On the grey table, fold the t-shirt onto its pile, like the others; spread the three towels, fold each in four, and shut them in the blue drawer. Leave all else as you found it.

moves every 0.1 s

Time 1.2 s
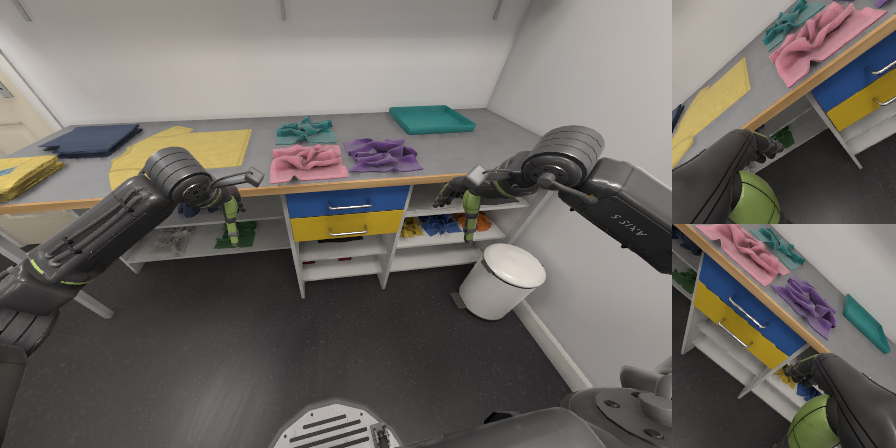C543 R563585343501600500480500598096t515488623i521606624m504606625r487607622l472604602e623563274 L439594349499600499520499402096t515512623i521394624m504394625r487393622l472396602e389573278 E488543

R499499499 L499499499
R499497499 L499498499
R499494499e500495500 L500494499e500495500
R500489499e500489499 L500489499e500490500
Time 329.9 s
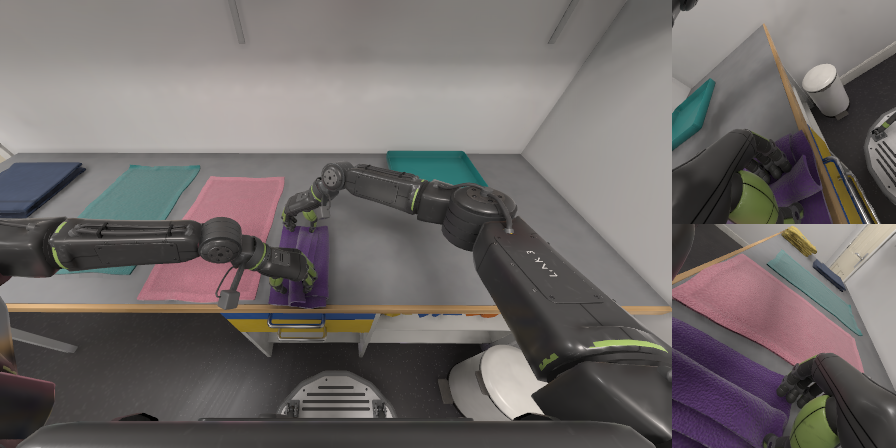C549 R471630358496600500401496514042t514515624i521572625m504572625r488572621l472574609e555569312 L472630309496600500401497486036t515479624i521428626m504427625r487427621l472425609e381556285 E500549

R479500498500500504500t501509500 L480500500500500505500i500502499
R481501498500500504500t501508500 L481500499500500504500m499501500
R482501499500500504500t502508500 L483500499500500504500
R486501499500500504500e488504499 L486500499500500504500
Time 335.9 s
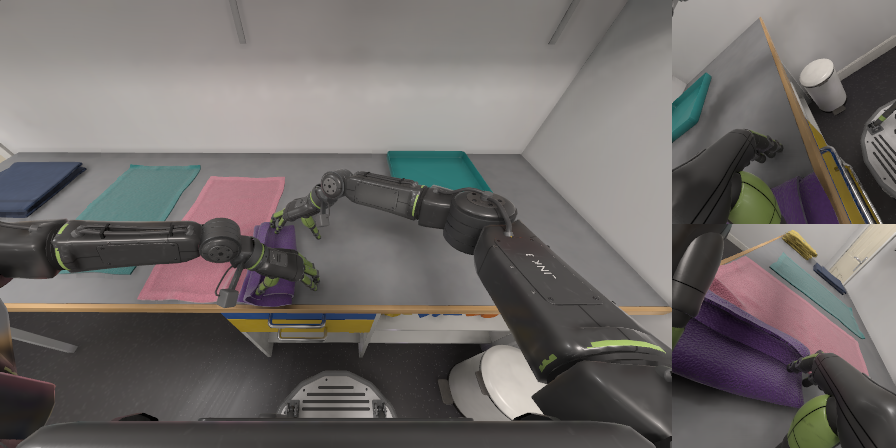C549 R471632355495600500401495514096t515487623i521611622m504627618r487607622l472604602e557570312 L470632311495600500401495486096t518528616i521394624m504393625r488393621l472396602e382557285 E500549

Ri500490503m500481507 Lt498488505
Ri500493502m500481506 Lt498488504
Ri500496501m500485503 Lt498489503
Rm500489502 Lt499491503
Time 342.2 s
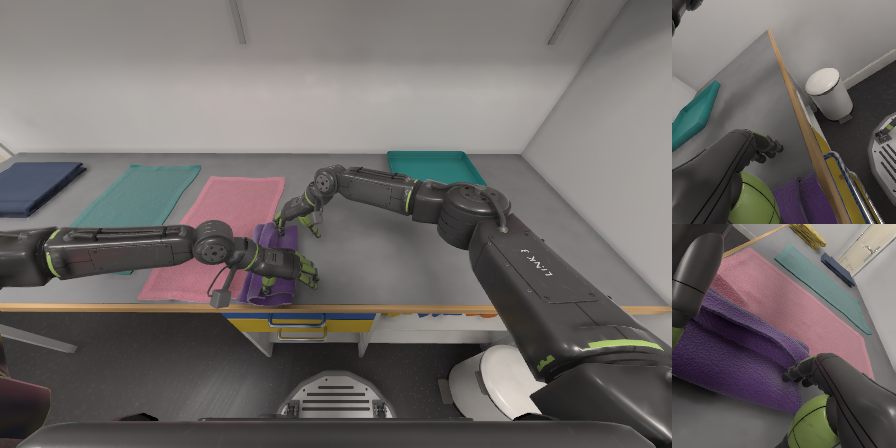C548 R471632356502600501401502514096t515488623i521597626m504607625r487607622l472604602e554568313 L470632311503600500401503487096t516510623i521394624m504393625r488393621l472396602e380558282 E500549

Rm500499500
hold
Ri500501499
Ri500502499
Lt500498500
hold
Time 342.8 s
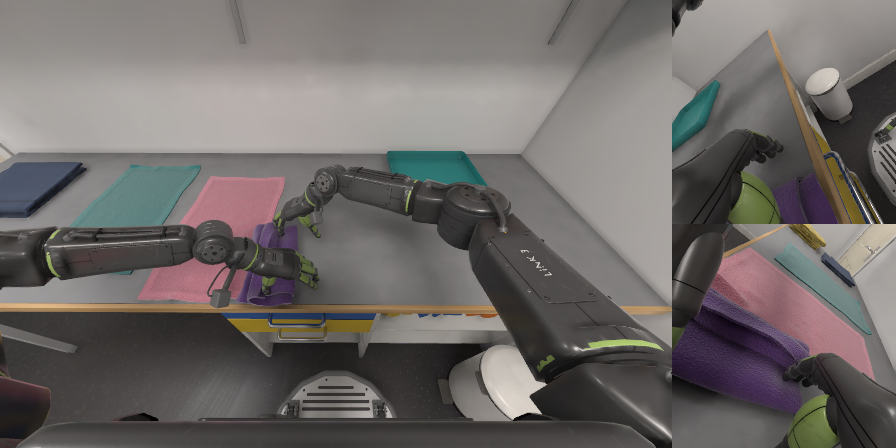C548 R471632356502600500401502514096t515488623i521598626m504607625r487607622l472604602e554568313 L470632311503600500401503487096t516510623i521394624m504393625r488393621l472396602e380558282 E500549

R504502499i500501500 L503502499
R508502499i500500501 L508502500
R512502500i500498501m500498501 L512501500e507500509
R515502500m500497501e509497500 L514501500e507499511
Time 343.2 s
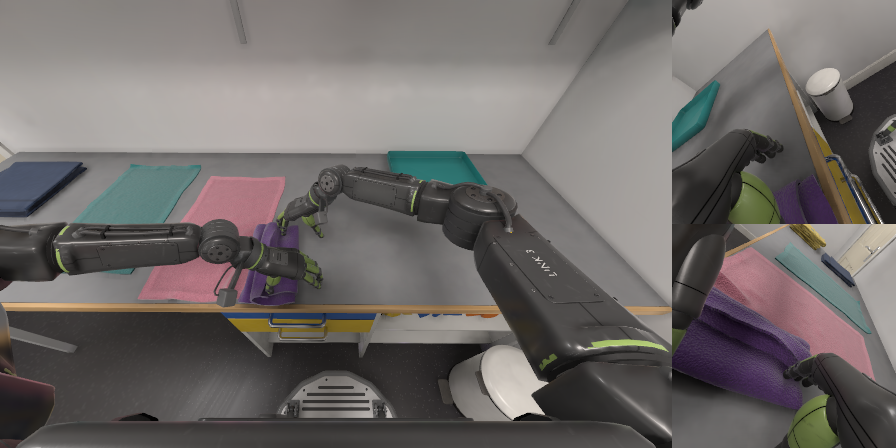C548 R474632356502600500401502514096t515488623i521601626m504609625r487607622l472604602e557568313 L473632311502600500401502487096t515512622i521394624m504393625r488393621l472396602e382558285 E500549

R517502501m500496502 L516501500
R518502501m500495501 L517501500
R519502501m500495501 L517501500
R520502501 L517501500
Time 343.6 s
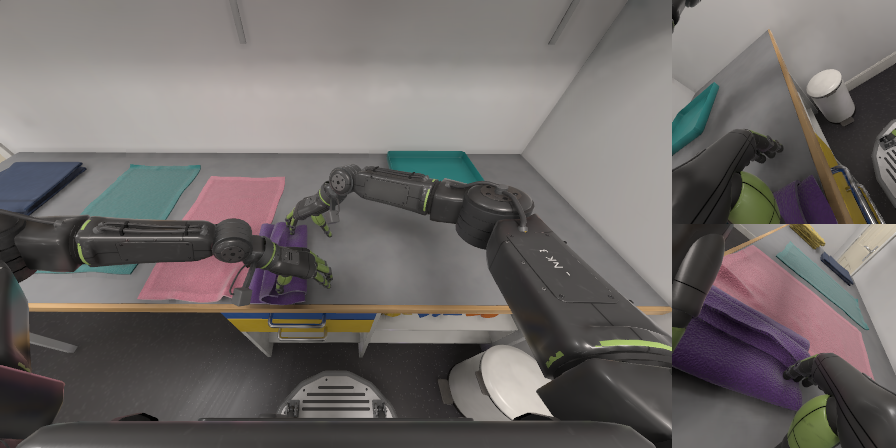C548 R480632356502600501401502514096t515488623i521600626m504607625r487607622l472604602e562567312 L479632312502600500401502487096t515512622i521394624m504393625r488393621l472396602e386558289 E500549

R521502500 L519501500
R521502500m500495501 L520501500
R521502501i500496501 L520501500
R522502501 L519501500t501496501
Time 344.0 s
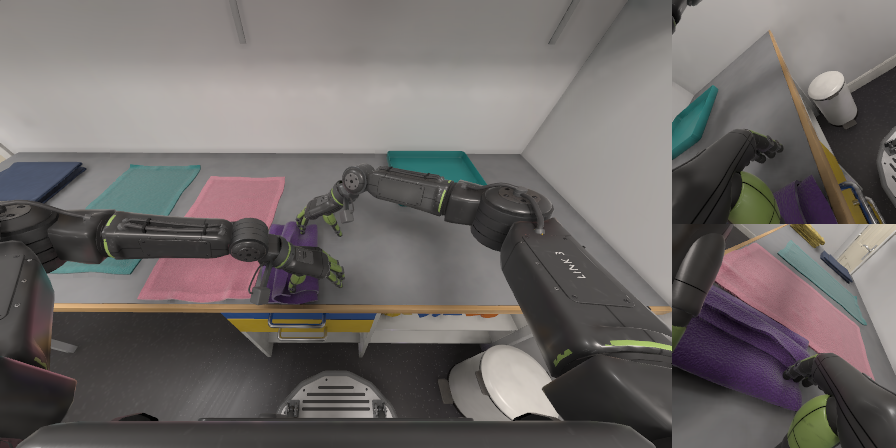C549 R488632357502600501401502514096t515488623i521600626m504607625r487607622l472604602e568567311 L487632312502600500401502487096t515512622i521394624m504393625r488393621l472396602e391559295 E500549

R522502500 L519501500
R522502500i500496501e512498498 L520501500
R521502501e511496498 L520501500
R520502501 L519501500
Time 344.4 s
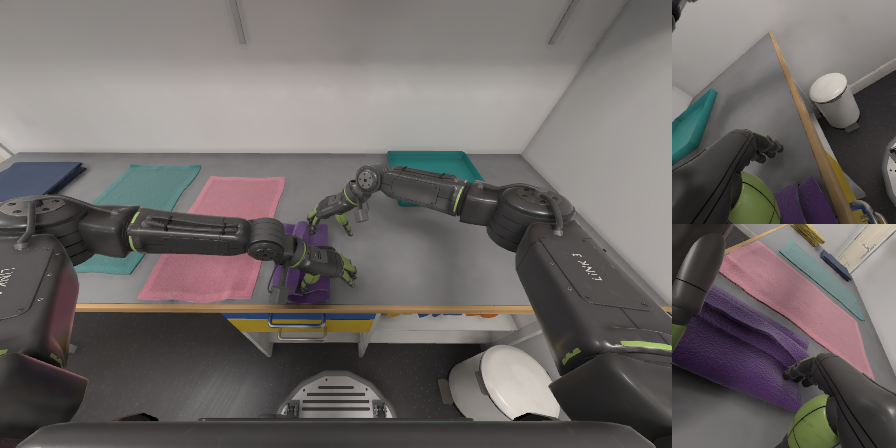C549 R496632357502600500401502514096t515488623i521600626m504606625r487607622l472604602e574566310 L494632313502600500401502487096t515513622i521394624m504393625r488393621l472396602e397561299 E500549

R520503501 L518501500
R519502500 L517501501
R518502500i499496501 L516501500
R517502500 L515501500
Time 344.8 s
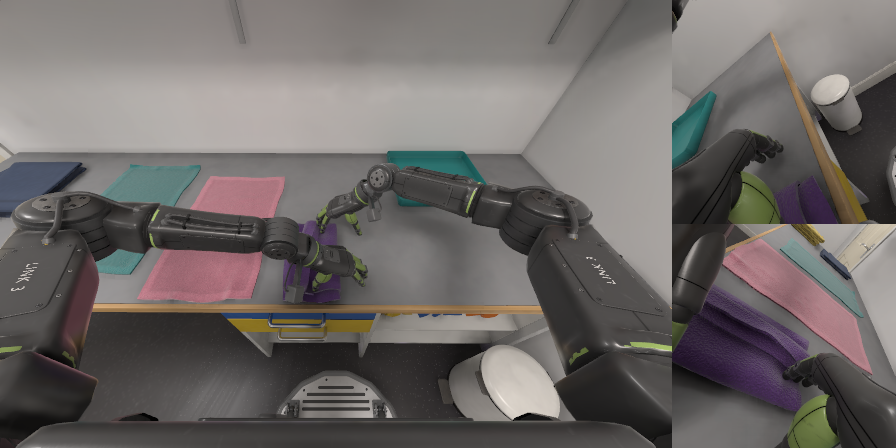C549 R502632358502600500401502514096t515488623i521600626m504606625r487607622l472604602e579567308 L501632313502600500401502487096t515513622i521394624m504393625r488393621l472396602e403562303 E500549

R516502500 L514501500
R514502500 L513501500e509502505
R511502500i499497500 L509501500e507499504
L505501500e502501501
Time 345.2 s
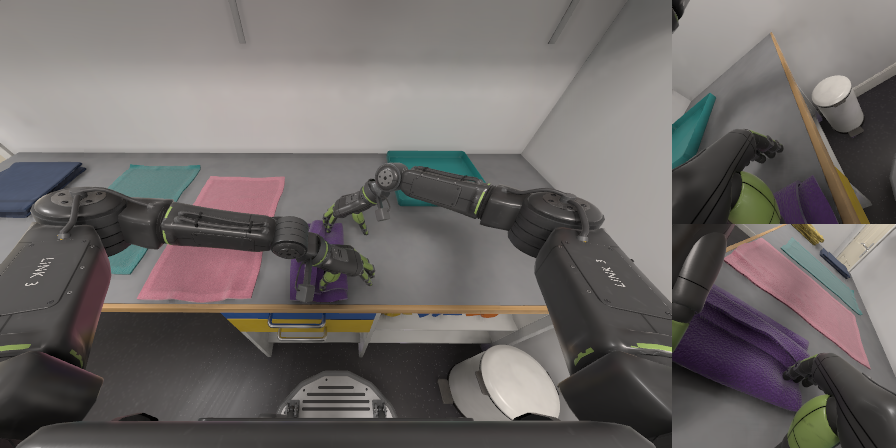C549 R506632358502600500401502514096t515488623i521599626m504606625r487607622l472604602e582567307 L504632313502600500401502487096t515513622i521394624m504393625r488393621l472396602e407562305 E500549

hold
Ri500497501 L501501499
hold
Ri500496501
Ri500496501m500497500
hold
Ri500496501
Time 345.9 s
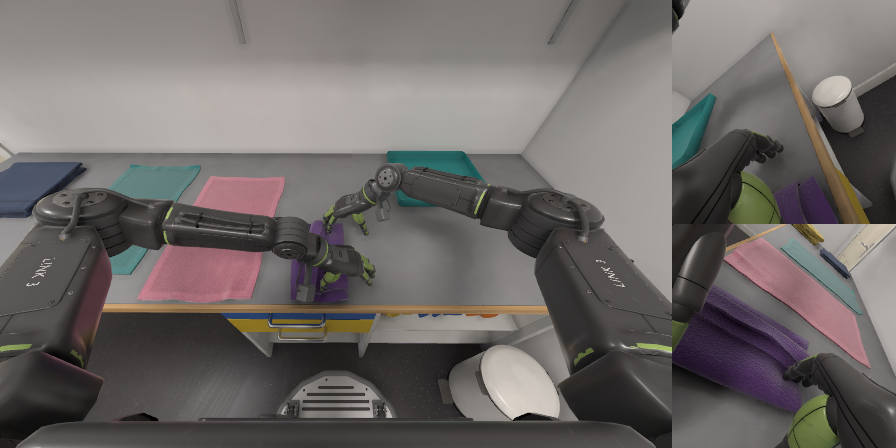C549 R506632358502600500401502514096t515488623i521599626m504606625r487607622l472604602e583567307 L505632313503600500401503487096t515512622i521394624m504393625r488393621l472396602e407563305 E500549

R503500499t500509501i500488501m500489500r500490500l500493504 L501499499t500490503i500513501m500511500r500510500l500507504
R503495499t500512501i500489500m500487500r500488500l500491505 L501493499500500499500t500491502i500515501m500513500r500513500l500509505
R503489499500501500500t500513501i500491499m500487500r500489500l500491504 L502488499500500500500t500492502i500513500m500513500r500512500l500509504
R502483499t500513500i500493499m500487500r500489500l500490504 L502483499i501511500m500513500r500512500l501510504
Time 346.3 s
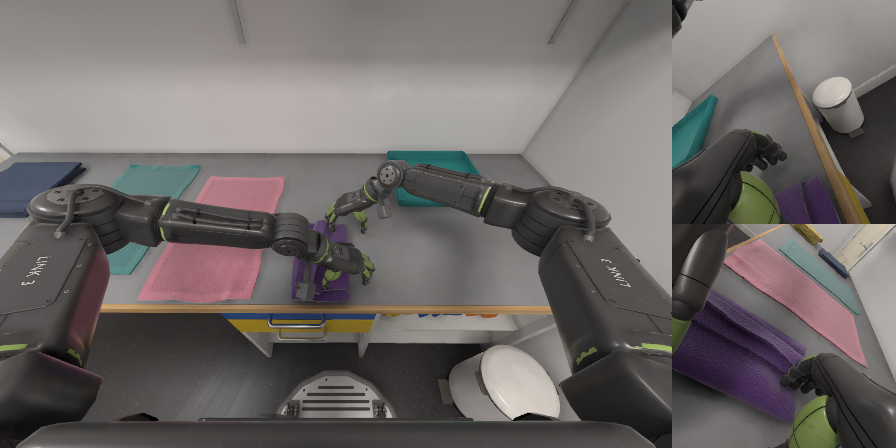C549 R507629357502600500401502515075t515501624i521588626m504592625r487595622l472594607e583566306 L505629313502600500401502487082t515505624i521410625m504407625r488407621l472406607e407561305 E500549

R500479499500500501500t500513500i500491499m500488500r500488500l500492502 L501480499500500501500i501513500m500512500r500512500l501508503
R499478499t500512500i500489500m500488500r500488500l500483502 L500479499i500513500m500512500r500512500l500516502
R500480499500500501500t500512500i500488500m500488500r500488500 L500480498500500501500i500512500m500512500r500512500l500512500
R500483499500500501500t500511500i500488500m500488500r500488500l500489500e502492500 L500482499i500512500m500512500r500512500l500509499
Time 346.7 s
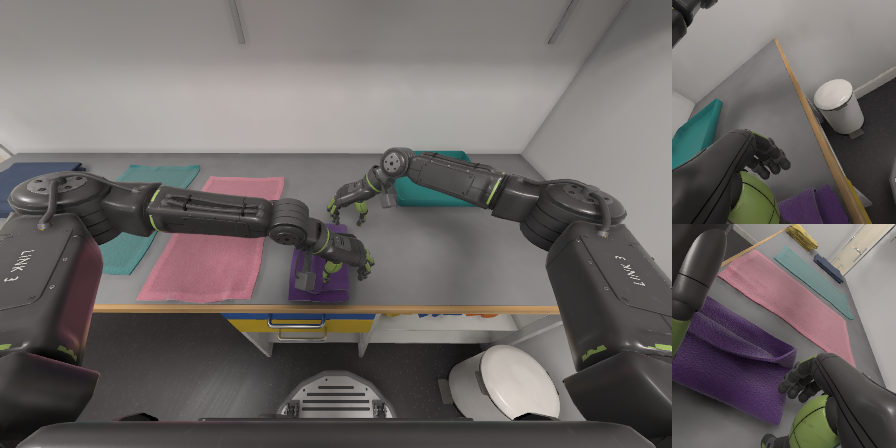C549 R507620358500600500401500515045t515516624i521575625m504577625r487579622l472577610e585562306 L505620313501600500401501486065t515504624i521426625m504423625r488422622l473422609e407556305 E500549

R500486499500500501500t500509500i500488500m500488500r500488500l500490500e502492500 L500487499500500501500i500512500m500512500r500512500l500508499
Rt500509500i500488500m500488500r500488500l500489500 Li500511500m500511500r500512500l500512500
Rt500510500i500495500m500490500r500488500l500490500 L500498498i500505500m500511500r500510500l500512500
Rt500510500i500495500m500495500r500494500 Li500504500m500505500r500505500l500505500
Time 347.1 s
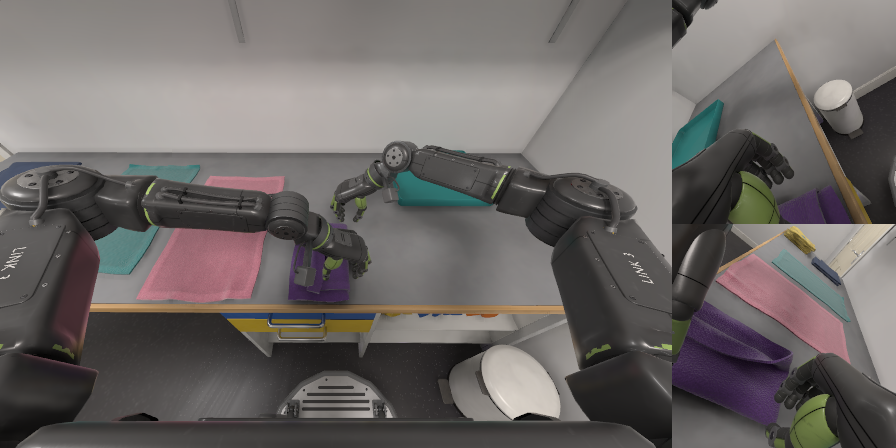C549 R507617358500600500401500515021t515527625i521563625m504563625r487564622l472565610e586560306 L505617313500600500401500486052t515504624i521437625m504437625r488436622l472434609e406554305 E500549

Rt500502500m500499500r500496500 Lt500497501i500501500m499500500r500503500l500503500
Rt501513496i500490498m500496499 Lt500482502i499508498m500501499l500502500
Rt500504499i500497499m500499500 Lt500491500i500501500m500502500
R499499499t501514496i500494498m500496499 L499499500t500492499r500501500
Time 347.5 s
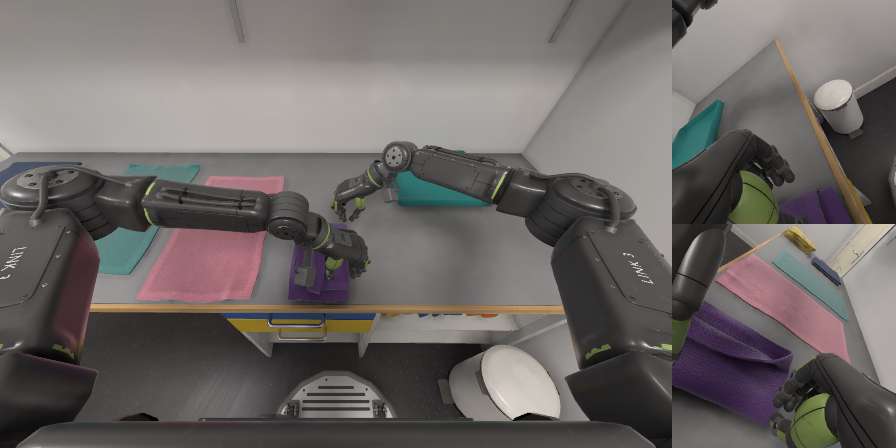C549 R507617358500600500401500514007t516536623i521557624m504560625r487562622l472564610e586560306 L505617313500600500401500486038t515492625i521441625m504438625r488438622l472436609e406554305 E500549

Rt499496501i500503500m500501500 Lt500496499
R499499499t499495502i500504501 Lt500488499
Rm500502501 Lt500483500
Ri500503501 Lt500483500
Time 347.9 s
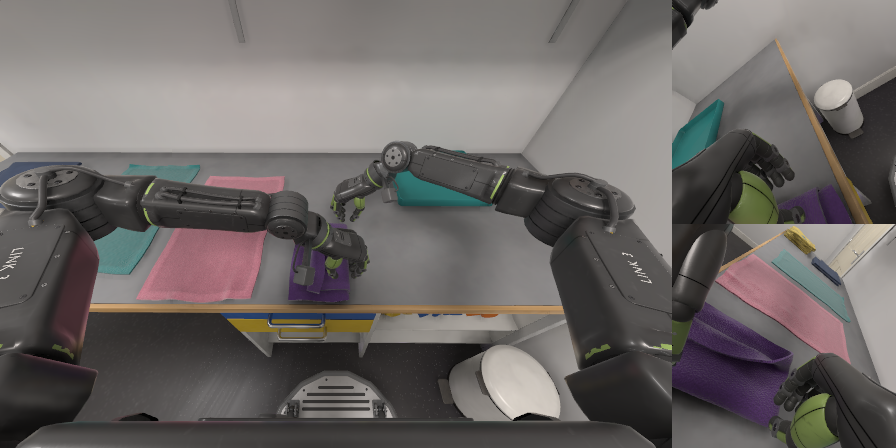C549 R507617358500600500401500514013t515533624i521560625m504561625r487562622l472564610e585560306 L504617313500600500401500486025t515479625i521439625m504439625r488438622l472437609e406554305 E500549

Lt500485500
Lt501483495i499508497m500505498
Lt500496500i500499500m500500501
R497501496 L498501502t501492498i500504499m500502500
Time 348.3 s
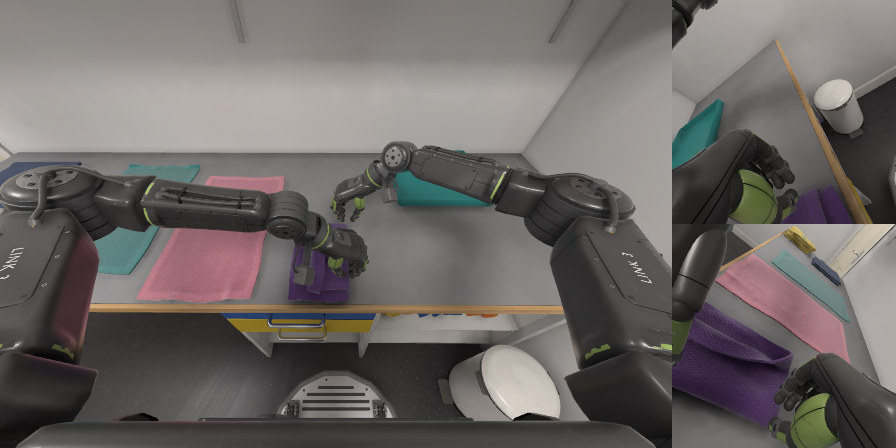C549 R507618358500600500401500515014t515532625i521561625m504562625r487562622l472564610e585560306 L504617313500600500401500486009t516465623i521442624m504441625r488438622l472437609e406554305 E500549

R493503493 L495502505500501500500t499505502i501495501m500497501
R490504490 L493503507500502500500t499503501e496499498
R489505490 L492503509500502500500e496498498
R490506490 L492504509501502500500i500499501
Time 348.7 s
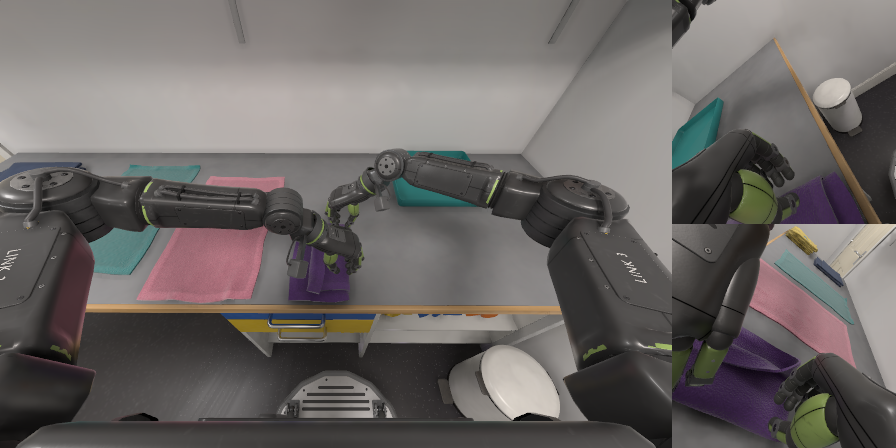C549 R502621354500600500401500514014t515532625i521561625m504562625r487562622l472564610e585560307 L501620317500600500401500489014t515468624i521439625m504439625r488438622l472437609e405554304 E500549

R491507491 L492506506500502500500
R493508493 L494506504500502500500
R496509496 L495507502
R498509498 L496508501
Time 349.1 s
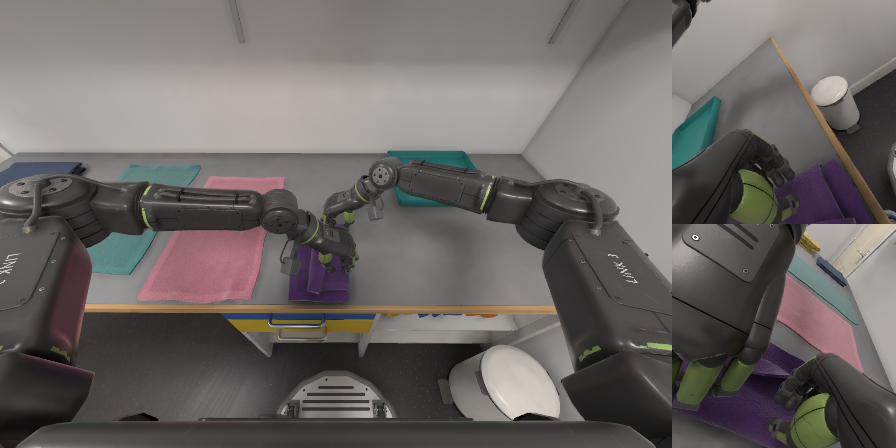C549 R500625352500600500401500514014t515532625i521561625m504562625r487562622l472564610e583562307 L499623319500600500400500491015t515468624i521439626m504439625r488438622l472437609e403556303 E500549

R499509499 L496508500
R499509499 L497508499
R499509498 L497508499
R499509498 L498508499
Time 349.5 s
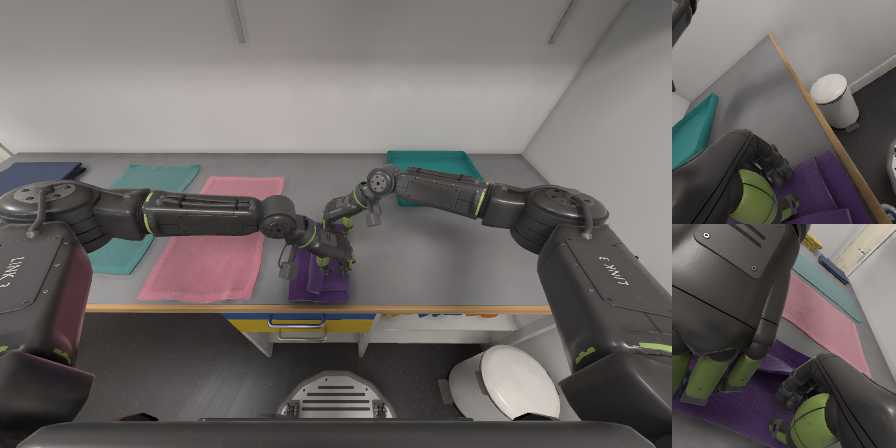C549 R499629351500600500401500514014t515532625i521561625m504562625r487562622l472564610e583565307 L497627319500600500400500491014t515468624i521439626m504439625r488438622l472437609e402558303 E500549

R500509499 L499508499
R500508499 L499507499
R500507499 L500506500
R500505499 L500504500
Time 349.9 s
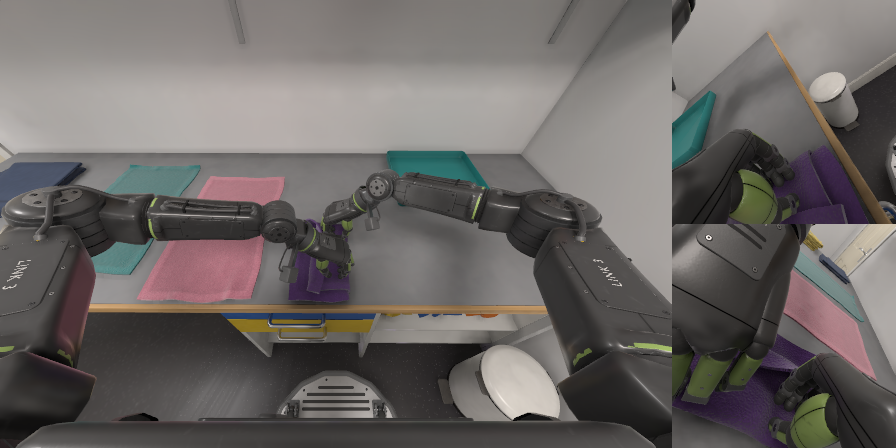C549 R499632352499600500401499514013t515532625i521560625m504561625r487562622l472564610e582567307 L497630320500600500400500491014t515468624i521439626m504439625r488438622l472437609e402560303 E500549

hold
hold
L497499500
Ri501502501 L493499499
Rt501501500 L491499499
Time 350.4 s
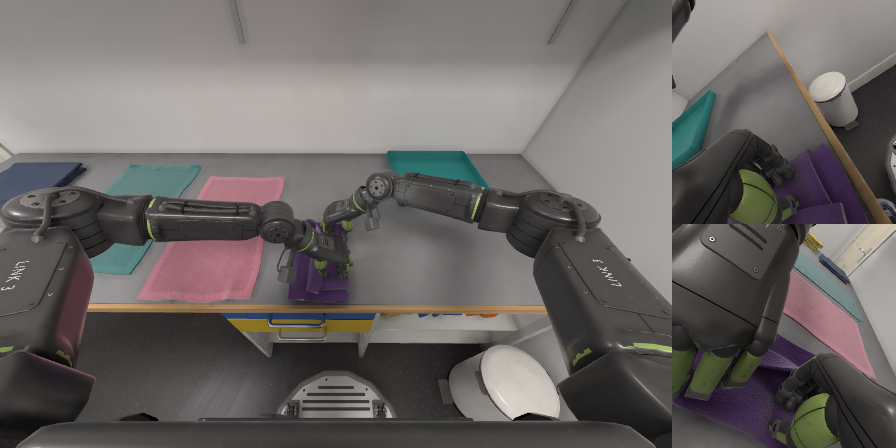C548 R499632352499600500401499514013t515532625i521560625m504561625r487562622l472564610e582567307 L496630320500600500400500491015t515468624i521439626m504438625r488438622l472437609e401560302 E500549

L490500500t500499500
L490500500
Rr500500499 L489499499i499500499
Ri500503501 L488499499t500501500m500501500
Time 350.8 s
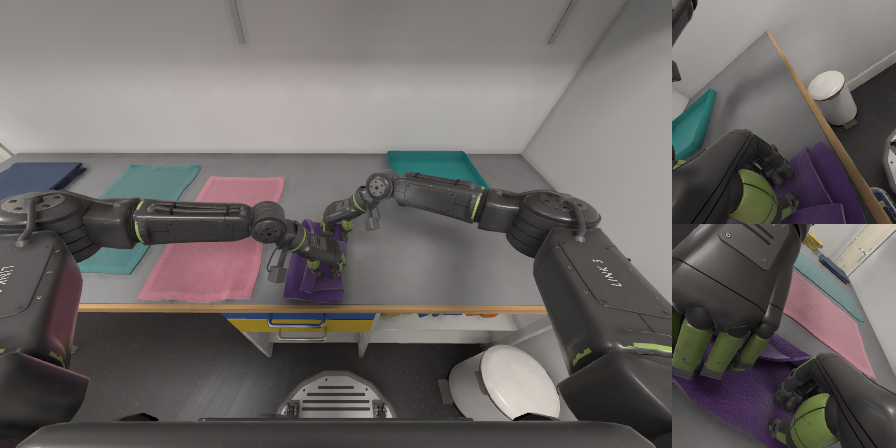C548 R499632352499600500401499514013t515532625i521560625m504561625r488562622l472564610e582567307 L491630320500600500400500491013t515466624i521439626m504438625r488438622l472437609e397560300 E500549

L488500499e493497495
Rt500501499m500502501 L488500499
Rr500500501 L487499500t501501501
L486500500i501500501
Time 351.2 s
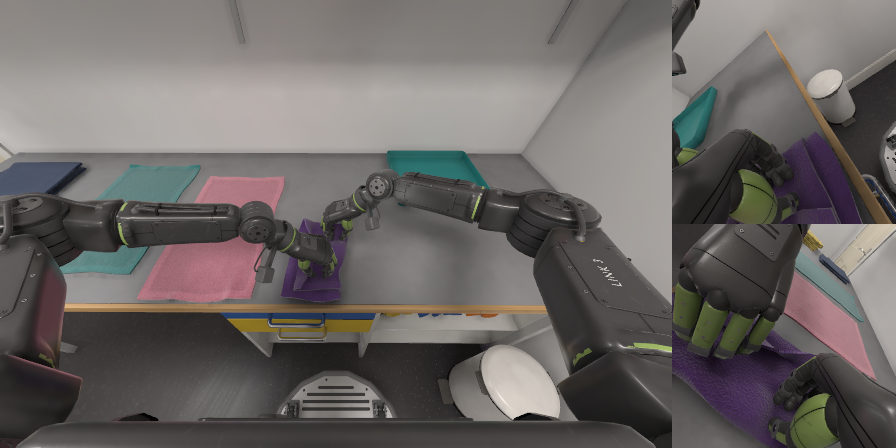C548 R499632352499600500401499514013t515532624i521560625m504561625r487562621l472564610e582567307 L486630320500600500400500491014t515467624i520439625m504439625r488438622l472437609e393559297 E500549

Ri500504501 L486500499t500501501
Rt500502500 L486500499
Ri499504500 L486500499t500502500
L485500500i500502499
